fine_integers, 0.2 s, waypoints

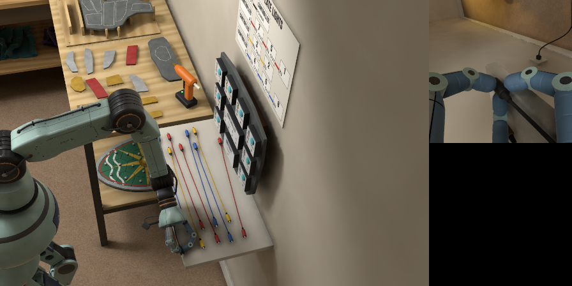R 450 -241 804, 4 -87 -50, 56 43 -70, 12, tips 0 -14 132, 12 6 133, -12 7 132. Base. Camera 168 -1186 2425, 24 63 -74, 95 -31 5
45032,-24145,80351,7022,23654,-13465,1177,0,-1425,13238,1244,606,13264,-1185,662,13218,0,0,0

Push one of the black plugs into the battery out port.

45175,-23762,82351,7133,23649,-13501,0,0,-525,12638,-56,6,12364,15,-38,12318,-13,15,0
